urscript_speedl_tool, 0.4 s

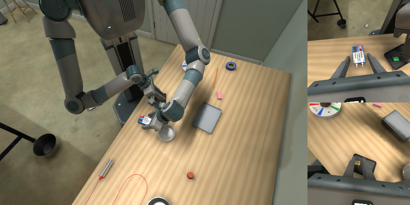R -25 798 544, 46 88 9, 18 0 -98, 26. L -109 799 384, -52 82 24, 41 0 91, 69. Camera 819, -8 84 53, 100 9 0

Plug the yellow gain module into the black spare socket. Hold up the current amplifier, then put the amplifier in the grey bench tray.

speedl(in_tool([0.002, 0.001, 0.000, -0.01, -0.02, -0.01]), a=5) # right
rq_move(250) # right
speedl(in_tool([0.001, 0.001, 0.000, 0.00, 0.00, 0.00]), a=5) # left
rq_move(186) # left
